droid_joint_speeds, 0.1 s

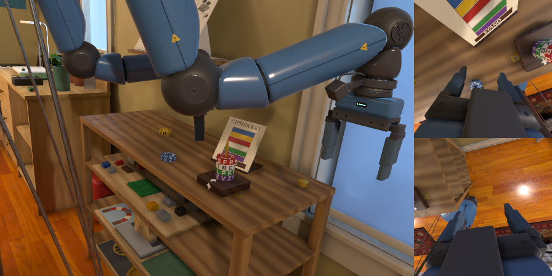R joints 32 16 99 0 -115 -32, 452 -451 207, 0 0 -100, 0 -100 0, 94. L joints -21 11 87 -2 -93 -19, 505 64 108, 11 -1 -99, -63 -77 -6, 72. Torso joints 802. Base. Camera -98 -678 399, 62 72 -31, 77 -63 8

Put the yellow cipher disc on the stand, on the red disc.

[0.00, 0.00, 0.00, 0.00, 0.00, 0.00, 0.00, 0.52, -0.13, 0.09, 0.01, 0.21, -0.06, 0.23, 0.000, 0.000, 0.000, 0.00]
